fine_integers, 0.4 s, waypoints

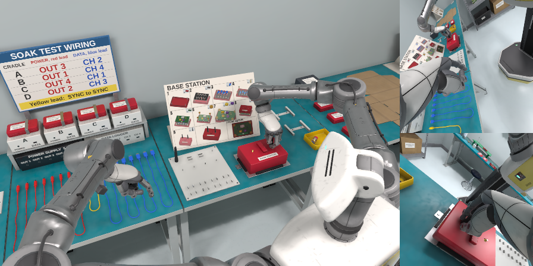R 583 -340 82, 0 0 -100, -99 11 0, 7, tips 16 38 134, 26 60 135, 7 62 136, -11 44 66. L 512 322 231, 0 14 -99, -6 99 14, 0, tips 27 -85 102, 31 -119 131, 6 -44 70, -11 -41 63. Base. Camera -113 455 998, 65 -40 -65, -54 -84 -1
58277,-34009,8168,20885,-23426,-20,705,1639,3752,13426,2592,5961,13522,695,6195,13589,-1072,4367,6599,51208,32171,23098,-1014,31256,2262,0,2718,-8533,10228,3120,-11880,13093,557,-4364,7027,-1061,-4109,6333,0,0,0

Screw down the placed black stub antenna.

58227,-34111,8141,9068,-30088,-88,0,1647,5182,12895,2395,5358,13319,579,5176,13079,-1074,4496,6114,51198,32120,23092,-1012,31258,2280,0,2726,-8549,10264,3119,-11896,13088,632,-4332,6964,-1049,-4025,6407,-2,5,4
